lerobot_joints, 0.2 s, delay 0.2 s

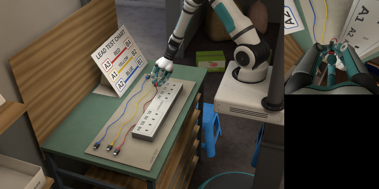R joints 28 39 115 -119 -35 -39, 551 -116 110, 32 39 -86, -75 66 2, 17, tips 0 -13 146, 14 -5 147, 11 11 151, 13 -17 93, -15 -7 150. Torso joints 810. Base. Camera -49 1282 1122, 36 -73 -58, -91 -40 -8
{"j1.pos": 27.6, "j2.pos": 39.2, "j3.pos": 115.4, "j4.pos": -119.3, "j5.pos": -34.5, "j6.pos": -39.5, "grip.pos": 11, "thumb_x.pos": 0.0, "thumb_y.pos": -12.7, "thumb_z.pos": 146.4, "index_x.pos": 13.6, "index_y.pos": -4.8, "index_z.pos": 146.9, "middle_x.pos": 11.1, "middle_y.pos": 11.2, "middle_z.pos": 150.7, "ring_x.pos": 12.6, "ring_y.pos": -16.8, "ring_z.pos": 93.1, "little_x.pos": -15.5, "little_y.pos": -6.5, "little_z.pos": 150.4, "t1.pos": 810.0, "forward.pos": 0.0, "left.pos": 0.0, "turn_left.pos": 0.0}

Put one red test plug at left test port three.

{"j1.pos": 34.9, "j2.pos": 46.2, "j3.pos": 107.4, "j4.pos": -132.9, "j5.pos": -57.1, "j6.pos": -26.8, "grip.pos": 1, "thumb_x.pos": 0.0, "thumb_y.pos": -12.4, "thumb_z.pos": 146.3, "index_x.pos": 13.3, "index_y.pos": -4.8, "index_z.pos": 146.8, "middle_x.pos": 3.3, "middle_y.pos": 5.0, "middle_z.pos": 146.7, "ring_x.pos": 12.4, "ring_y.pos": -17.1, "ring_z.pos": 93.7, "little_x.pos": -7.1, "little_y.pos": -2.0, "little_z.pos": 146.3, "t1.pos": 809.9, "forward.pos": 0.0, "left.pos": 0.0, "turn_left.pos": 0.0}
